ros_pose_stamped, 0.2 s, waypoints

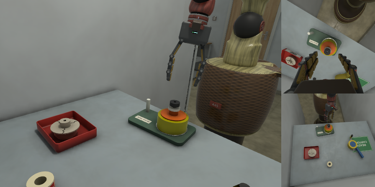R 538 14 205, 20 0 -98, -56 82 -11, 78. Base. Camera 1083 379 396, -64 -67 -37, -74 67 6
pose: {position: {x: 0.5380, y: 0.0141, z: 0.2051}, orientation: {x: -0.300, y: 0.949, z: -0.028, w: 0.095}}
gripper: {position: 0.0781}
base: {forward: 0.0000, left: 0.0000, turn_left: 0.000}

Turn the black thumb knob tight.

pose: {position: {x: 0.5169, y: 0.0136, z: 0.2202}, orientation: {x: -0.298, y: 0.944, z: -0.041, w: 0.133}}
gripper: {position: 0.1180}
